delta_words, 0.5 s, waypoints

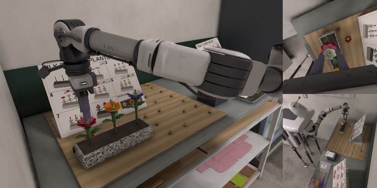R -178 260 481, 0 100 0, -48 0 88, 34. Base. Camera 443, -1 40 92, 100 4 0

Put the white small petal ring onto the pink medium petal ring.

R down 9 close 2 B500500500
